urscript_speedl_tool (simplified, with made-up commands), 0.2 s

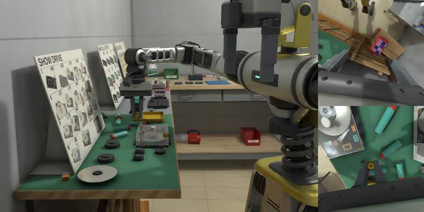R -83 282 1114, 0 100 0, -100 0 5, 16. L 153 64 557, 0 100 0, 27 0 -96, 110. Base. Camera 1348, 0 22 98, 100 2 0

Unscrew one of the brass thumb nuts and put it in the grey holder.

right: speedl(in_tool([-0.003, 0.002, 0.073, 0.00, 0.01, 2.03]), a=5)
right: rq_move(235)
left: speedl(in_tool([0.000, 0.000, 0.000, 0.00, 0.00, 0.00]), a=5)
left: rq_move(0)
set_base([0.000, 0.000, 0.00])
